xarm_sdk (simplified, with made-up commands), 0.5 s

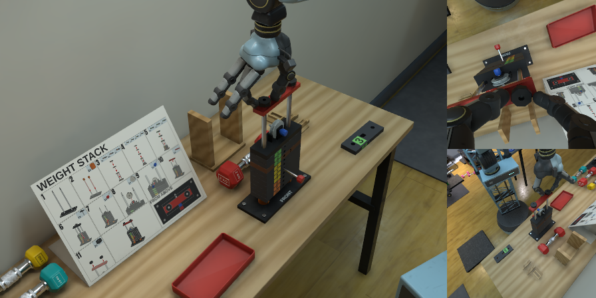R 684 220 379, 0 4 -100, 3 100 4, 34, tips 0 -30 176, 30 123 158, 0 27 177, -30 124 158. Camera -252 825 1186, 67 -35 -66, -49 -87 -4
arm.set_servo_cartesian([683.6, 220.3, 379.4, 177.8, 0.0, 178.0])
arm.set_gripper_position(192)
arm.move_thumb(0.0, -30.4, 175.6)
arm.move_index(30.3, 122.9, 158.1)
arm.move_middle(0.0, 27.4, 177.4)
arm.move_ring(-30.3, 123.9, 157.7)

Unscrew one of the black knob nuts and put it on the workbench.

arm.set_servo_cartesian([683.7, 220.5, 377.2, 177.8, 0.1, 177.8])
arm.set_gripper_position(71)
arm.move_thumb(0.0, -2.9, 164.8)
arm.move_index(30.3, 117.1, 163.2)
arm.move_middle(0.0, -12.8, 158.2)
arm.move_ring(-30.3, 117.9, 162.7)
